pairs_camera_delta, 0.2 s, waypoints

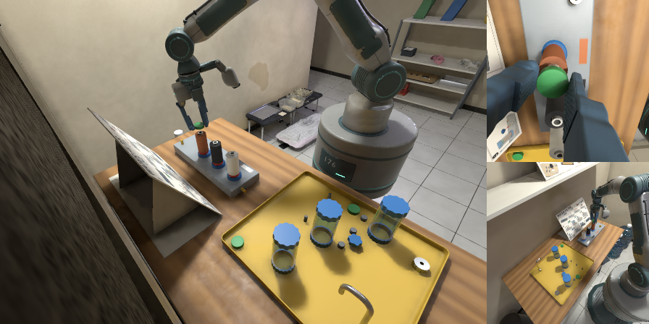R -135 -133 803, 14 75 64, 90 -37 23, 33. Base. Camera 569, -4 -77 -64

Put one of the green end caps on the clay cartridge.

position x=+1 y=+4 z=+4 rotation rx=-0.4 ry=+0.2 rz=-0.2 grip=-1
